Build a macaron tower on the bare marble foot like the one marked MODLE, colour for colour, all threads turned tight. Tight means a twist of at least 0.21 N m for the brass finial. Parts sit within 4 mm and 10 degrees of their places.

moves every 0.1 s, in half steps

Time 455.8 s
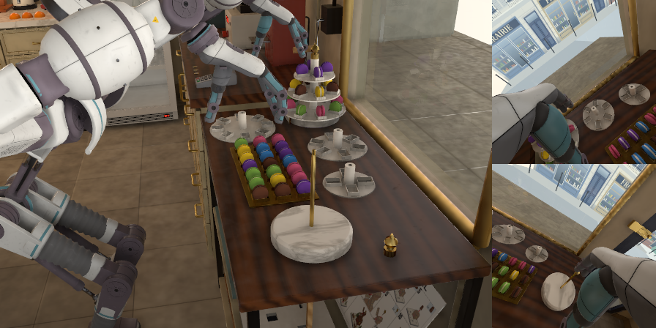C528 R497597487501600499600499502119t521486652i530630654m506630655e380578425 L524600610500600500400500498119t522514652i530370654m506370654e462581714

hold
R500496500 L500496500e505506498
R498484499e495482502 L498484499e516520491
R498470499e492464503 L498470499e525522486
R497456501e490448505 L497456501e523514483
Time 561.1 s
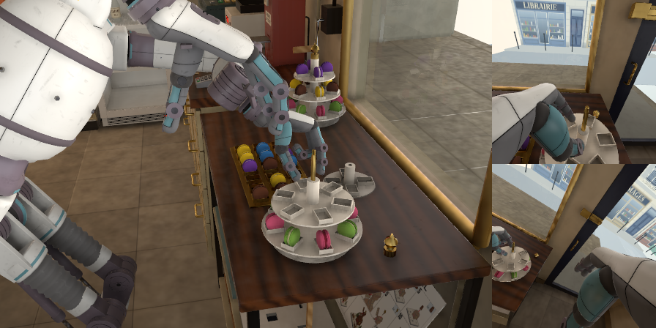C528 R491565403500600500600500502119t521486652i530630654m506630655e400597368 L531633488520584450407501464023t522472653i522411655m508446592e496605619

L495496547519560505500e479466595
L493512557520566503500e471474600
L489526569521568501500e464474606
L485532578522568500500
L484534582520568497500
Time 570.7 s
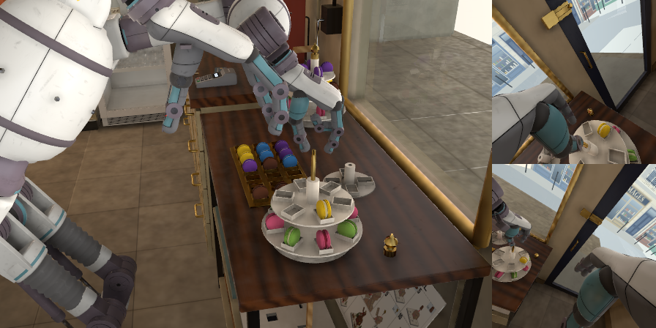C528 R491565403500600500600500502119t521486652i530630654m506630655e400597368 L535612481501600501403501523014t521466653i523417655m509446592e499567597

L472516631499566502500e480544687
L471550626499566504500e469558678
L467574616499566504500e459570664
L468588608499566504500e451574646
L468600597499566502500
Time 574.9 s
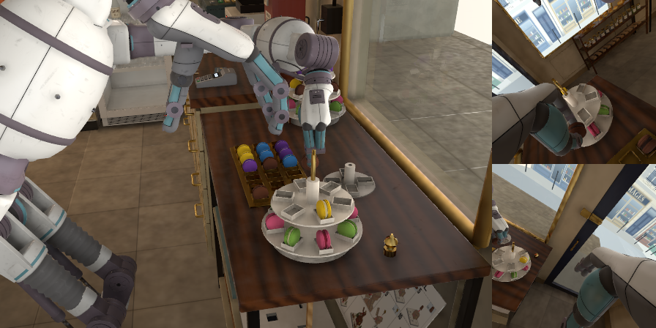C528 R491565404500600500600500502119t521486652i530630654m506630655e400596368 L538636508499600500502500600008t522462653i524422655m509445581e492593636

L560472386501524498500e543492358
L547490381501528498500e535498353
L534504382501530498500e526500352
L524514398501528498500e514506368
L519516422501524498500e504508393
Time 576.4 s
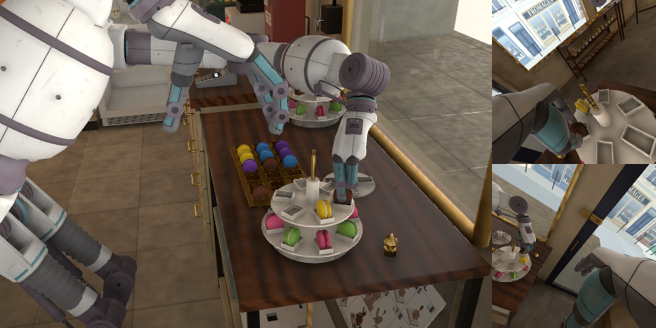C528 R491565404500600500600500502119t521486652i530630654m506630655e400597368 L551642477500600500525500597008t522462653i524422655m509445581e500596594

L497508492500512500500
L497502490500510500500
L500502496
hold
hold
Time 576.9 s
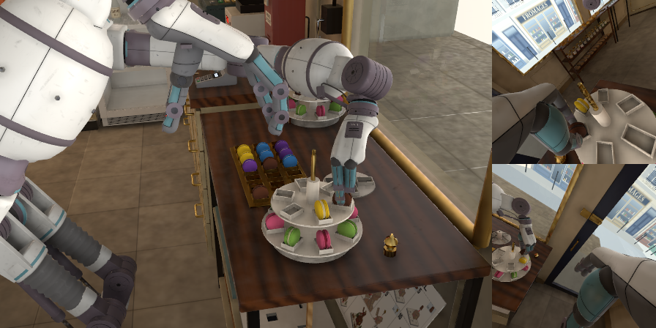C528 R491565403500600500600500502119t521486652i530630654m506630655e400597368 L550642476500600500530500595008t522462653i524422655m509445581e500597591

hold
hold
hold
hold
Lt500497499i500503499
Lt500499500i500501500
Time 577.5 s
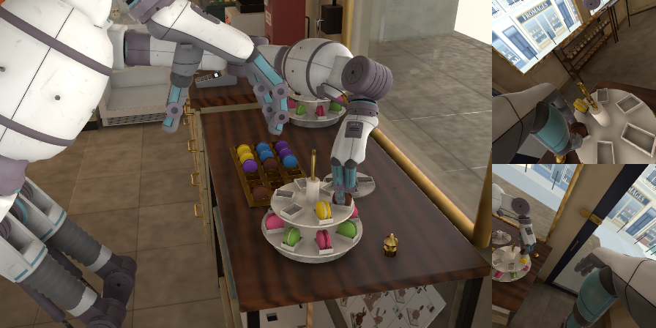C528 R491565404500600500600500502119t521486652i530630654m506630655e400597368 L550642476500600500530500595009t521462653i524422655m509445581e500597591

Lt500501500i500499500
hold
Lt500501500i500499500
Lt500501500i500499500
Lt500504500i499496500
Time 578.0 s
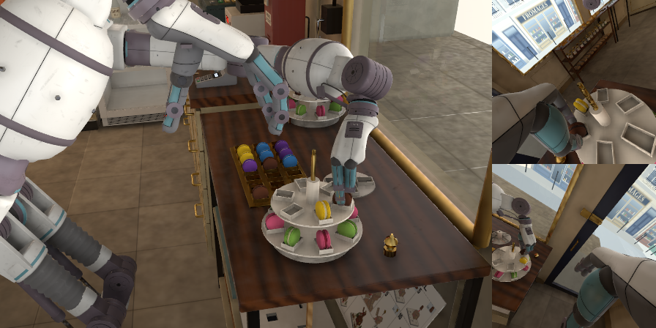C528 R491565403500600500600500502119t521486652i530630654m506630655e400597368 L550642476500600500530500595011t521464654i524420655m509445581e500597591

hold
Lt500502500m500500503
Lm500502505
L500484500m500503506
L500458500i500501500m500502505e503474499
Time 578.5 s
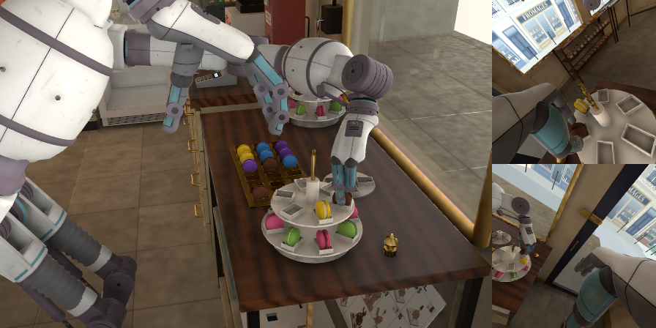C528 R491565403500600500600500502119t521486652i530630654m506630655e400597368 L550641476500600500530500595015t521467654i523416655m509448587e500596591

L499430508500498500500m500500503e502458511
L496414522500490500500m500500503e503450531
L488436553500480500500m500499502e499468577
L478484592500468500500m500499502e492492629
L462530618500462500500e478514665
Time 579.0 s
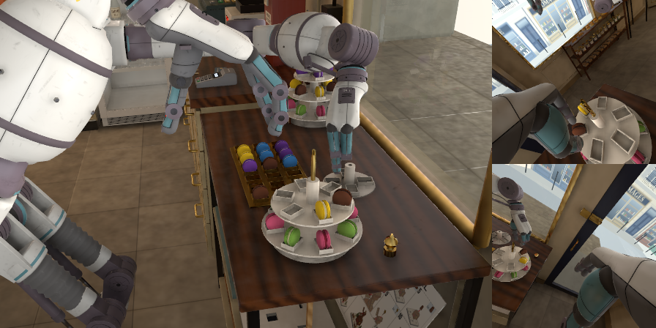C528 R491565403500600500600500502119t521486652i530630654m506630655e400597368 L547628489501600501514499599015t521467654i523417655m509447591e500588605

L442546619499464502500m499499502e467518665
L420548602499472502500e461514648
L405550586499478502500
L396554572499482502500m500499501
L392556564499486502500
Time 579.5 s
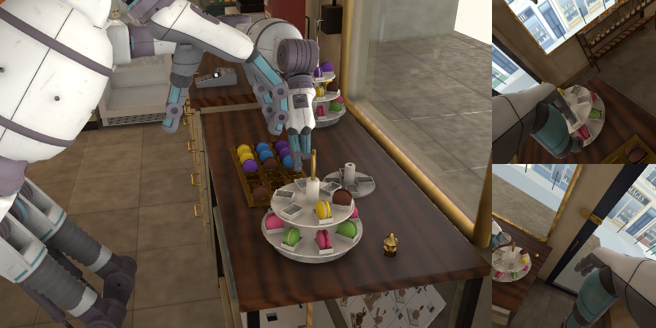C528 R490565403500600500600500502119t521486652i530630654m506630655e400597368 L525641512501600500492500600015t521467654i523417655m508446593e490592642

L398564560501488503500e455520584
L409570553501488503500
L431566542501490503500
L452560531501492503500
L477536517500494500500
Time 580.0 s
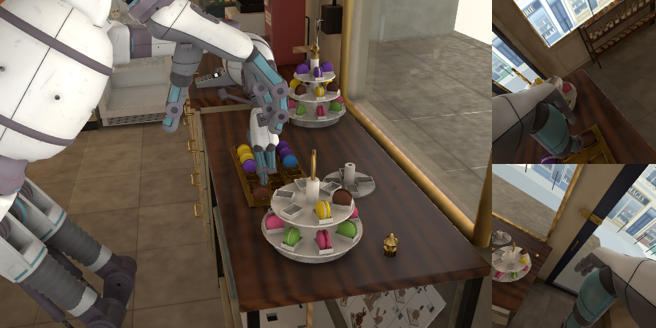C528 R491565404500600500600500502119t521486652i530630654m506630655e400597368 L506656523500600500483500598015t521467654i523417655m508446593e480599658

L491518507
L499504502
hold
hold
L500518500
L502536501
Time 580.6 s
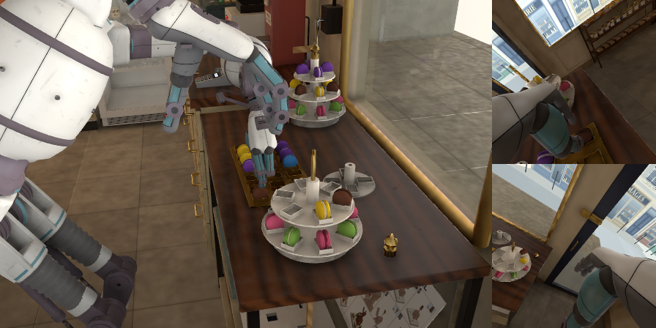C528 R491565403500600500600500502119t521486652i530630654m506630655e400597368 L506658523500600500482500598015t521467654i523417655m508446593e478601660

L499546502e496518499
L502538501
L500522500
hold
L500500500
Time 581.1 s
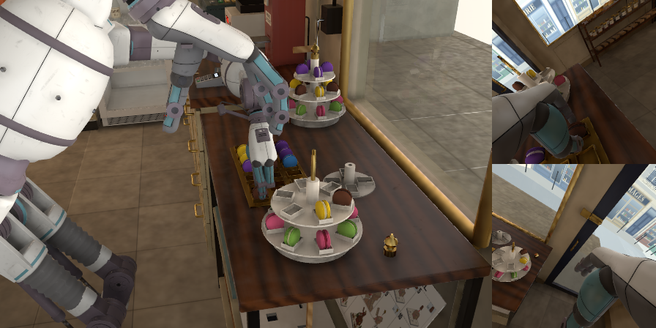C528 R491565404500600500600500502119t521486652i530630654m506630655e400597368 L506666523500600500482500598015t521467654i523417655m508446593e478604659

hold
hold
Lt500495500i501506500
Lt500494500i501507500
Lt500494500i501507500
Lt500498499i500503499
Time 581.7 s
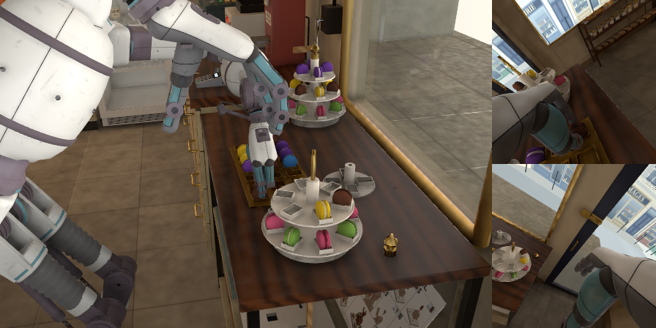C528 R491565403500600500600500502119t521486652i530630654m506630655e400597368 L506666523500600500482500598009t521463654i524422656m508446593e478604659

Lt501495498i501506498m500500498
Lt501493498i501508498m500501496
Li501507498
L500498500m500500496
L500484500m500500496
L500462500m500500496
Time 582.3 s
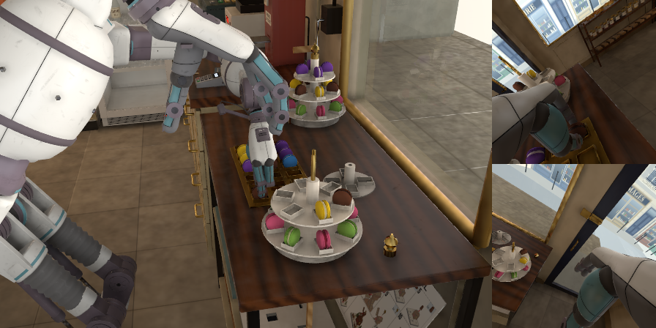C528 R491565404500600500600500502119t521486652i530630654m506630655e400597368 L506665523500600500482500598008t521463653i524423655m508446587e478604659

L502436488500492500500m500500496
L505416465500482500500e525454473
L508408439500474500500m500500497e540448447
L514414418502472501500e549450427
L520424403500472500500m500499498e553456407
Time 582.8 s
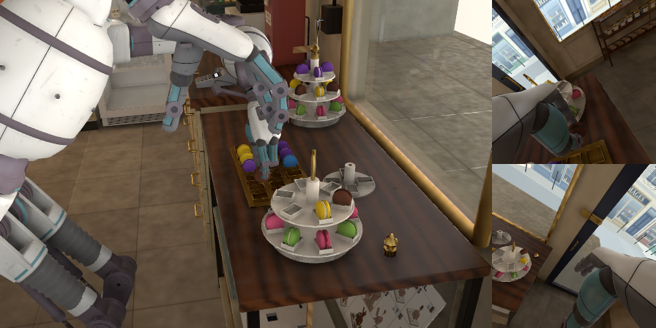C528 R491565404500600500600500502119t521486652i530630654m506630655e400596368 L507648515500600500469500595008t521463653i524423655m509446583e485593651

L525436396500472500500e552460398
L530450392500472500500e547466392
L536466388500472500500e543474381
L540484389499474497500e535484385
L542498394499474497500e527492388
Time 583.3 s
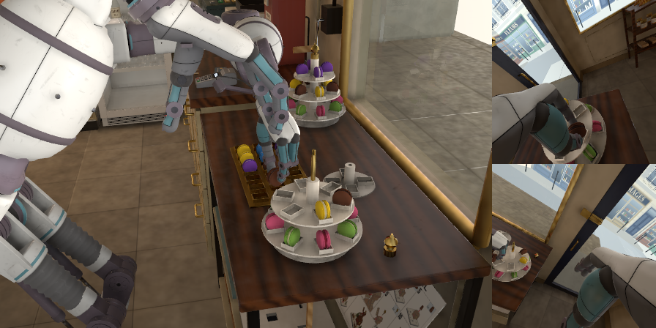C528 R491565404500600500600500502119t521486652i530630654m506630655e400596368 L516634486499600501445499584009t521463653i524423655m509445581e497585622

L538510412499478497500
L527514433499482497500
L515514461499488497500
L508508484
L503504497499498497500
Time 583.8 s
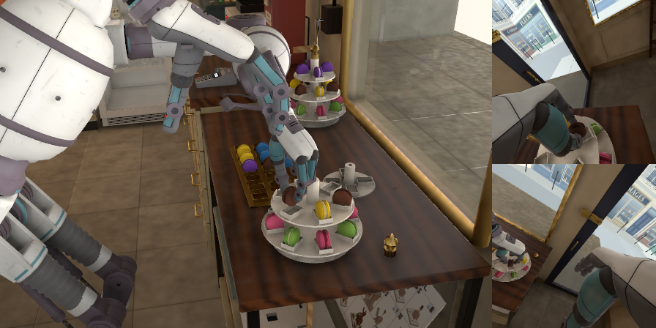C528 R491565403500600500600500502119t521486652i530630654m506630655e400597368 L522636471499600500434499575009t521463653i524423655m509445581e500586606

L501502503
hold
L500502500
L500510500500494500500
L501520498500490500500
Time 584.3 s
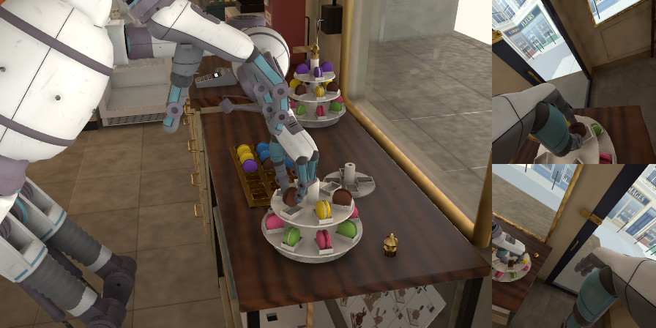C528 R491565403500600500600500502119t521486652i530630654m506630655e400597368 L522637471500600500434500575009t521463653i524423655m509445581e500587606

L501524498
L500524500
L500516500e500502500
hold
hold
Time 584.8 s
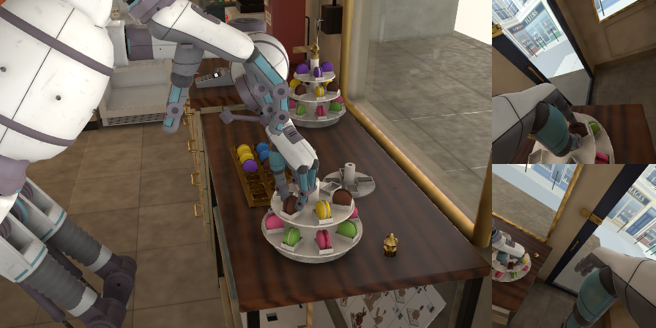C528 R491565404500600500600500502119t521486652i530630654m506630655e400597368 L523642470500600500431500572009t521463653i524423655m509445581e500589605

hold
hold
Lt500497499i500503499
Lt499500500i500501500
Lt500501500i500499500
hold
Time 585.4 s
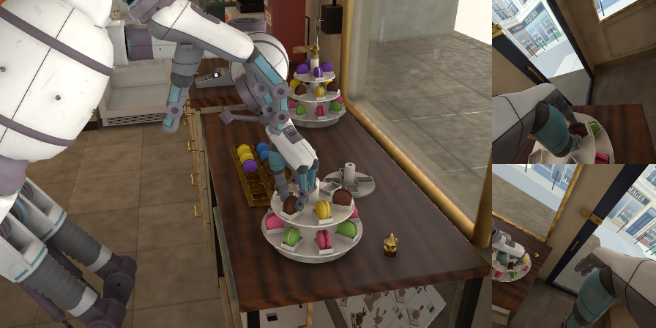C528 R491565404500600500600500502119t521486652i530630654m506630655e400597368 L522642470500600500431500572011t521465653i524422655m509445581e500589605

Lt501501500i500499500
Li500499500
Lt500504500i499496500
Lt500503500i500497500
Lt500501500i500497500m500500503
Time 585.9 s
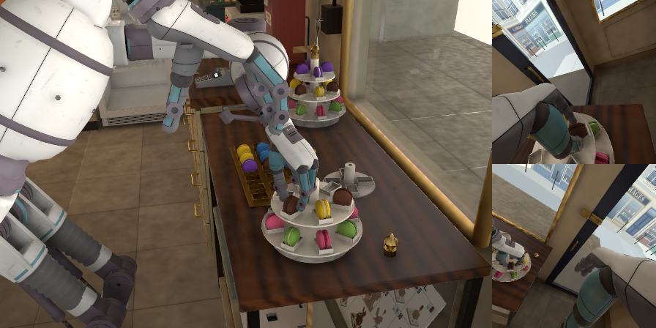C528 R491565404500600500600500502119t521486652i530630654m506630655e400597368 L522642470500600500431500572016t521468653i523419655m509445581e500589605

Lt500499500m500499505
L500486500m500499505
L500460500i499500500m500501507
L498432506500502500500m500502505
L492414514500506500500m500501505e498452516
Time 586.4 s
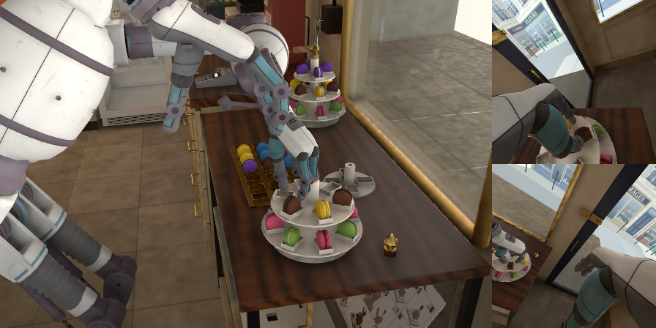C528 R491565403500600500600500502119t521486652i530630654m506630655e400597368 L522632471500600500431500573015t521467653i523417655m509446590e500585606

L484432543500512500500e494462545
L471474581500518500500e486490589
L462518612501520503500e477520617
L460534622501520503500e469528627
L462538623499520502500e460530628
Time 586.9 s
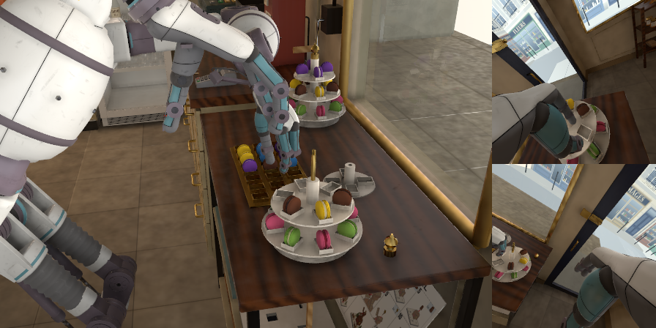C528 R491565404500600500600500502119t521486652i530630654m506630655e400597368 L514630494501600500443501582015t521467653i523417655m509446593e495583627

L463540621501520503500e453530623
L467540620501518503500e444528624
L469540621501516503500e438526620
L474540625501516503500e429524619
L475542623501516503500e423522614
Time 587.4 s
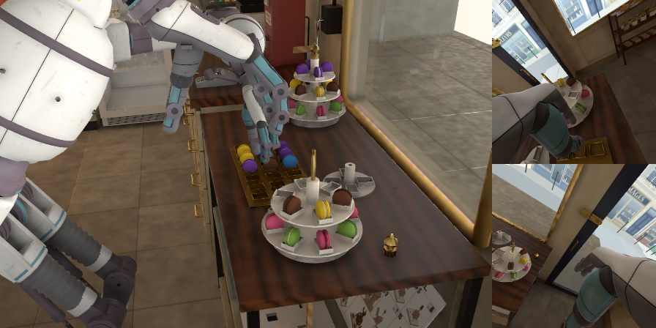C528 R491565403500600500600500502119t521486652i530630654m506630655e400597368 L507639521501600500455501589015t521467653i523417655m509446593e481590658

L477540624501516503500e415516611
L477542624501516503500e409514605
L479542623502516501500e402518600
L480542621502516501500e402514589
L481542617501518503500e404510579
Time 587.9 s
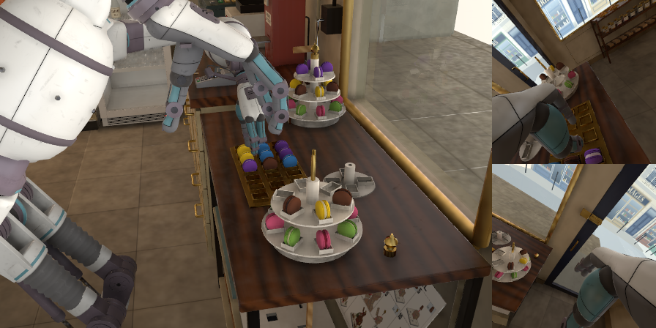C528 R491565404500600500600500502119t521486652i530630654m506630655e400597368 L500650555501600500469500595015t521467653i523417655m509446593e457594684

L480544608501520503500e411508567
L485538591499518502500e423506552
L487534568499514502500
L491524540502510501500
L496512516
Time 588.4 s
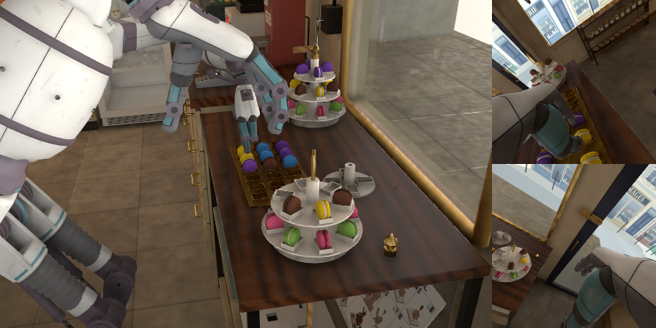C528 R491565404500600500600500502119t521486652i530630654m506630655e400597368 L497657573501600500482500598015t521467653i523417655m509446593e439596696

L499502502
hold
hold
L501516503
L502532505
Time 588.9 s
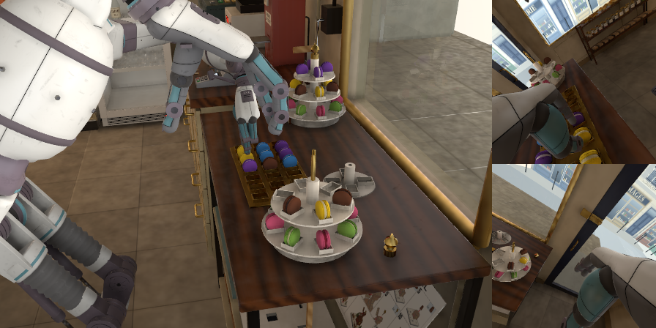C528 R491565403500600500600500502119t521486652i530630654m506630655e400597368 L497659573500600500482500598015t521467653i523417655m509446593e439596696

L502542505499502502500
L503536503
L500522500500500500500
hold
hold
